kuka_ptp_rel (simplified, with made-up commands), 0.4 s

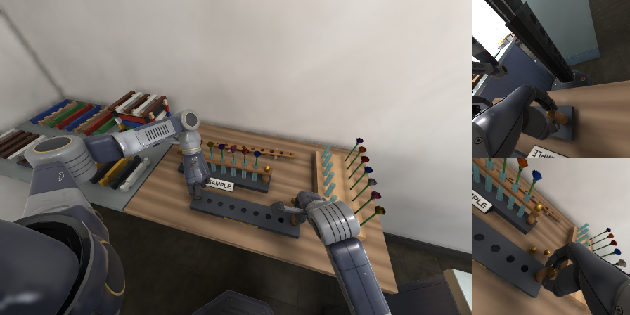R joints 36 17 -67 121 -3 -96 31, 416 -95 86, -1 0 -100, 100 3 -1, 19, tips 16 29 125, 24 64 126, 6 62 126, -10 43 56, -22 42 51. L joints 49 80 -97 73 113 -102 -123, 418 256 86, 0 0 -100, 86 52 0, 19, tips 14 -29 125, 24 -63 125, 7 -64 126, -10 -43 56, -22 -42 50. Torso joints 551. Base. Camera 111 22 632, 66 19 -73, 27 -96 0

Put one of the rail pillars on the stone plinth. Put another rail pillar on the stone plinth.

R: PTP_REL {A1 11.08, A2 7.05, A3 3.33, A4 -5.62, A5 37.79, A6 5.86, A7 -42.72}
R: GRIP(28.3)
R: SET_thumb({thumb_x 0.0, thumb_y -5.6, thumb_z 0.3})
R: SET_index({index_x 0.2, index_y 5.1, index_z 0.4})
R: SET_middle({middle_x -0.1, middle_y 5.2, middle_z 0.2})
L: PTP_REL {A1 14.55, A2 -2.57, A3 0.98, A4 10.37, A5 1.52, A6 18.33, A7 30.16}
L: GRIP(25.8)
L: SET_thumb({thumb_x 0.4, thumb_y 4.0, thumb_z 0.4})
L: SET_index({index_x 0.1, index_y -4.3, index_z 0.1})
L: SET_middle({middle_x 0.0, middle_y -3.8, middle_z 0.2})
